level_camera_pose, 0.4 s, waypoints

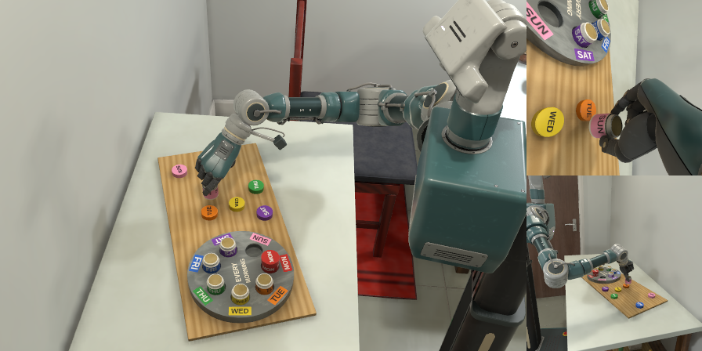R -117 1024 1031, -35 93 15, -41 -1 -91, 20, tips 15 22 124, 15 70 125, 7 43 65, -10 40 58, -21 40 53. Base. Camera 1110, 1 69 72, 100 -1 0
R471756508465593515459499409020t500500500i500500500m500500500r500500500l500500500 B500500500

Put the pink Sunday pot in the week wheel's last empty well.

R486752487464593511471500404005t501508498i501492498m500501499r500500499l500501499
